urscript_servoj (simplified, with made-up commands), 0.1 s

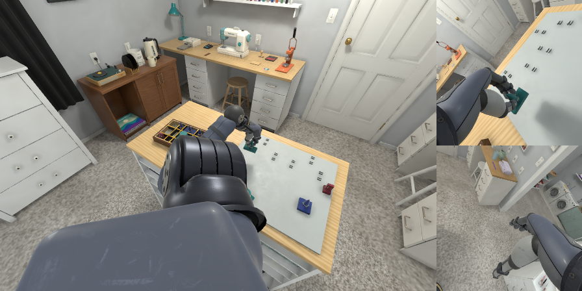R joints 103 39 -74 116 -107 98 -106, 496 -113 1293, 0 0 -100, 100 0 0, 96, tips 15 -12 123, 21 106 124, 4 106 125, -13 107 122, -28 104 102. L joints -21 28 53 109 42 -77 -8, 317 596 977, 0 0 -100, -91 -42 0, 9, tips 15 -35 124, 24 -60 125, 6 -58 125, -10 -42 56, -22 -42 51. Torso joints 829. Base. Head 79 46. Camera 65 79 1541, 13 68 -72, 98 -19 0
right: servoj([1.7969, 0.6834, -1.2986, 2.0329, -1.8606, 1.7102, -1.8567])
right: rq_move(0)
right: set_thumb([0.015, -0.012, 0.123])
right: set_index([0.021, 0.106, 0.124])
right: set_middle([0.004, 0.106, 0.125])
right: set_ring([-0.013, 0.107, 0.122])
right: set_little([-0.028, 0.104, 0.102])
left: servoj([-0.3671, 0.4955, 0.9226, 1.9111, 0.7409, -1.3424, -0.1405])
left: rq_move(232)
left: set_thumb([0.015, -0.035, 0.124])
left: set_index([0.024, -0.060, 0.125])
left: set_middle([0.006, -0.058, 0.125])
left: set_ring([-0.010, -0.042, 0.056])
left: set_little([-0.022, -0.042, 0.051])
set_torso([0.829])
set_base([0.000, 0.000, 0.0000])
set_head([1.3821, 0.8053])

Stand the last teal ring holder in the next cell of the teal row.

left: servoj([-0.4150, 0.4438, 1.0514, 1.9260, 0.6768, -1.3545, -0.0509])
left: rq_move(255)
left: set_thumb([0.016, -0.045, 0.121])
left: set_index([0.022, -0.054, 0.123])
left: set_middle([0.006, -0.055, 0.123])
left: set_ring([-0.011, -0.043, 0.056])
left: set_little([-0.021, -0.041, 0.051])
set_base([0.000, 0.000, -0.0001])
set_head([1.3809, 0.8059])
